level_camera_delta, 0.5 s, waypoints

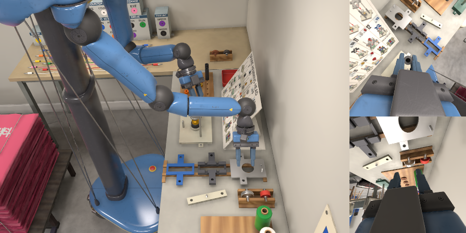R 183 1028 778, -2 88 -47, 100 0 -5, 44. L 19 929 1049, 26 82 -51, -89 0 -45, 20. Base. Camera 1175, -6 69 72, 100 9 0

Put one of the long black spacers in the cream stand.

R500500500500500500501 L500612501500500500490 B500500500
